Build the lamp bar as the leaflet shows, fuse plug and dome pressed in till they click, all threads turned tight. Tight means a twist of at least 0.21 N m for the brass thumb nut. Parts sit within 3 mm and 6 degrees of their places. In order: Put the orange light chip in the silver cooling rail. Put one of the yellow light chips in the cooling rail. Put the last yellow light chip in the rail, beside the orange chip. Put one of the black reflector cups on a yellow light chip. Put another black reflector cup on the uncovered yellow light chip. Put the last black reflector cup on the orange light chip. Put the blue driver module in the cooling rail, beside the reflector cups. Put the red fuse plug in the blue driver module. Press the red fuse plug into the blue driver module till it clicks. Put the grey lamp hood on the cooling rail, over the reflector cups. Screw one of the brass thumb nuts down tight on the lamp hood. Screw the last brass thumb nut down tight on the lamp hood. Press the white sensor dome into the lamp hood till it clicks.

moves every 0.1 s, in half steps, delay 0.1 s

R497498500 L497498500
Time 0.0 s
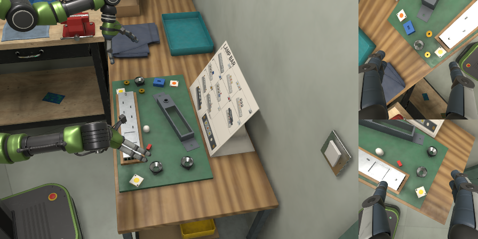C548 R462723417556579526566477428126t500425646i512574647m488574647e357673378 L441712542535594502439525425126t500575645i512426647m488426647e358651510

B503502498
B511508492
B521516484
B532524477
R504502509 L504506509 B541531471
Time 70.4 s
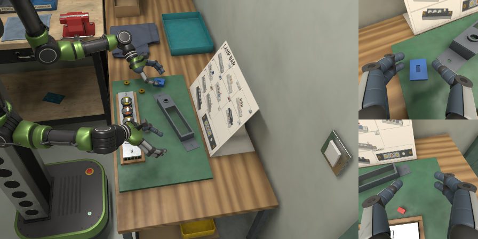C548 R486732429581557509511500401066t500458646i512540647m488541647e357702419 L479751543581557488474518405056t500537645i512464646m488464647e361703529

L497540500
L497536500
L497524500
hold
hold
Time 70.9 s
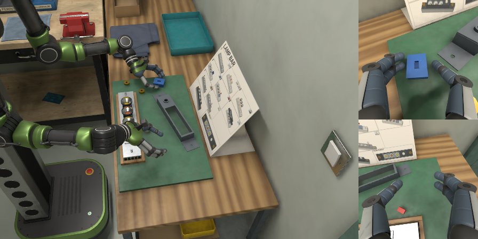C548 R486732429581557509511500401066t500458646i512540647m488541647e357702419 L479757543581557488474518405056t500537645i512464646m488464647e362703529

hold
Lt500496500i500504500m500504500
Lt500488500i500512500m500512500
Lm500512500
Lt500495500i500503500m500503500
Lt500500499i500499499m500501499
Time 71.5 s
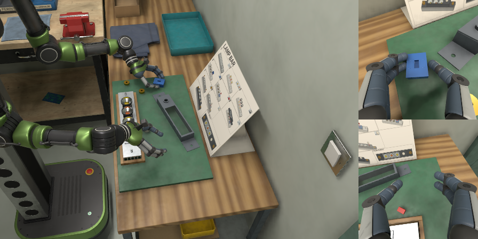C548 R486732429581557509511500401066t500458646i512540647m488541647e357702419 L479757543581557488474518405037t500528645i512474646m488472647e362703529

Lt500494498i500503499m500505498
Lt500488496i500508498m500510497
hold
Lt500487497i500509498m500514497
Lm500515497
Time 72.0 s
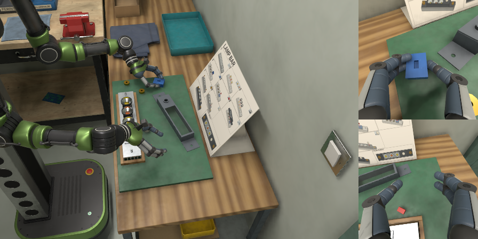C548 R486732429581557509511500401066t500458646i512540647m488541647e357702419 L479757542581557488474518405031t500524644i512481644m488471646e362703529

Lm500517496
Li500503500m500519496
hold
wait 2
L497486500
L498468497
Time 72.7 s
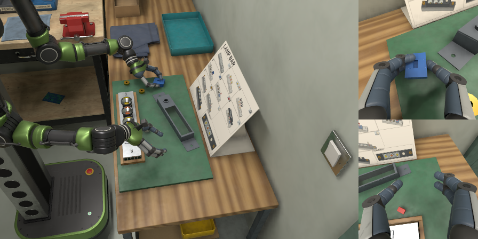C548 R486732429581557509511500401066t500458646i512540647m488541647e357702419 L479757542581557488474518405028t500523644i512486644m488471647e362703529

L496434491500504500500
L492406476500510500500
L482388444500522500500
L473390411500536500500
L463412378500548500500
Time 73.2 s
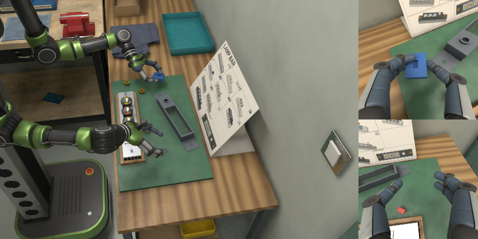C548 R486732429581557509511500401066t500458646i512540647m488541647e357702419 L477742537580557483467518407028t500523644i512486644m488471647e359703528

L458440357499558498500
L454466345499562498500
L454484338499564498500
L453494336500566500500
L453498336500566500500
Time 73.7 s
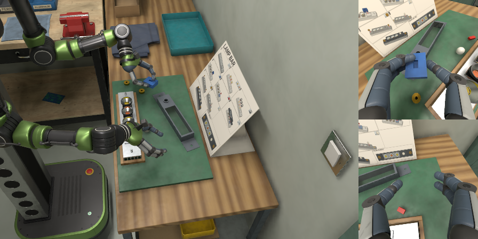C548 R486732429581557509511500401066t500458646i512540647m488541647e357702419 L469732508568557454434519427028t500523644i512486644m488471647e359703526

L452500335498566501500
L453500334498566501500
L453500334498566501500
L455508335498566501500
L458528347499562498500
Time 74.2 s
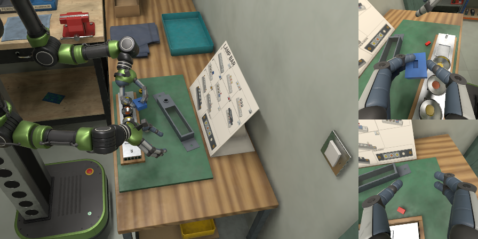C548 R486732429581557509511500401066t500458646i512540647m488541647e357702419 L459732474541558429409518463028t500523644i512486644m488471647e368702524

L464552365499554498500
L472568404500538500500m500519494
L482568444498524501500
L491550477
L495530494
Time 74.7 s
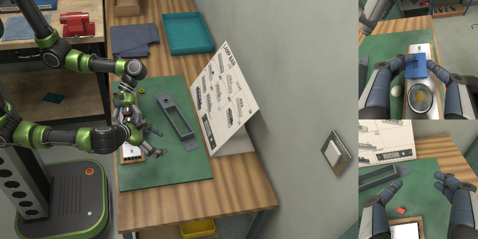C548 R486732429581557509511500401066t500458646i512540647m488541647e357702419 L453743452518557420402518491028t500523644i512486644m488471647e377700519

hold
hold
hold
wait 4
L497500500502498496500
L497504500505494494500
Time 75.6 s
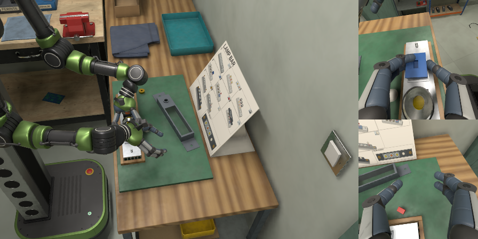C548 R486732429581557509511500401066t500458646i512540647m488541647e357702419 L453746452517557419402518492028t500523644i512486644m488471647e377700519

L496508498506494491500
L497510500
L497510500
L498510501
L498510501
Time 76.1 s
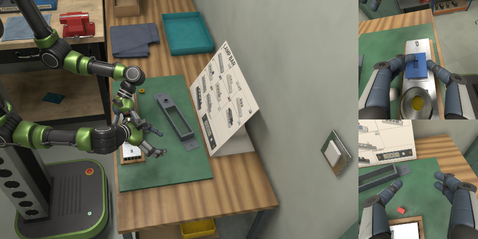C548 R486732429581557509511500401066t500458646i512540647m488541647e357702419 L453748451521558422403522490028t500523644i512486644m488471647e375701519

L498510501
L498508501
hold
L498498501
hold
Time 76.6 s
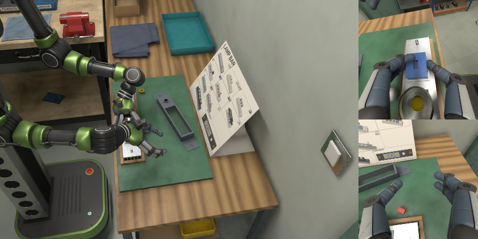C548 R485732429581557509511500401066t500458646i512540647m488541647e357702419 L453748452521558421403523490028t500523644i512486643m488471647e375701519

hold
hold
hold
hold
L497492500t500492498i500499500
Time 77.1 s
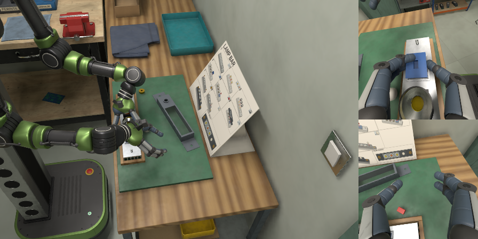C548 R486732429581557509511500401066t500458646i512540647m488541647e357702419 L453748452521558421403522490028t500524644i512486644m488471647e375701519

L497486500
L497484500t500491498m500518495
L498486501
L498490501
Lt500488497i500501500m500518495
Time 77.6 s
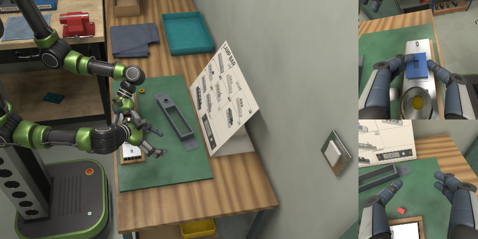C548 R486732429581557509511500401066t500458646i512540647m488541647e357702419 L453746452521558422403522490029t500525645i512485644m488472647e375701519

Li500502500m500519495
hold
Lt500488497
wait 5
L498500501
L498502501500502503500
L498506501
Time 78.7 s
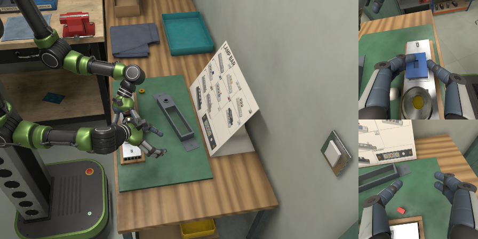C548 R486732429581557509511500401066t500458646i512540647m488541647e357702419 L453746452521558422403522490028t500524645i512487644m488472647e375701519

L498508501
L498510501
L498510501
L498510501
L497510500
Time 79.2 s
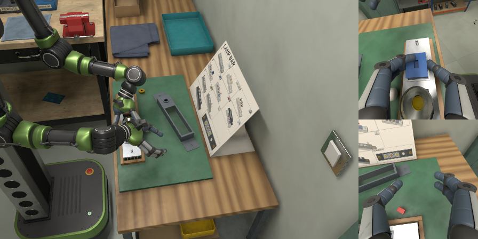C548 R486732429581557509511500401066t500458646i512540647m488541647e357702419 L453748452520558421403521491028t500524645i512487644m488472647e376701519

L497508500
hold
hold
L498502501
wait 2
Rt500508500i500492500m500492500 Lt500494499m500510498
Rt500512500i500488500m500488500 L498500501t500499500m500500501
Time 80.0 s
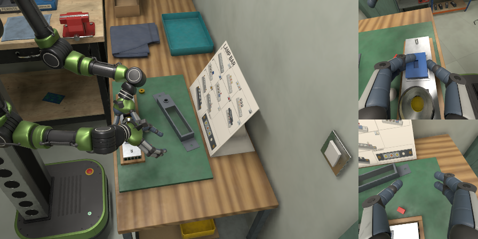C548 R486732429581557509511500401063t500460646i512539647m488539647e357702419 L453749452520558421403521491028t500524645i512487644m488471647e376701519

Rt500512500i500488500m500488500 L498498501t500501500i500498500m500499500
Rt500503499i500498499m500498499 Lt500503500i500497500m500498500
Rt500506499i500495499m500495499 L497496500t500504500i500495500m500497499
Rt500502500i500498500m500498500 L497494500t500508500i500486502m500493500
R497494502t500506499i500495499m500495499 L497484500t500509500i500485502m500494499
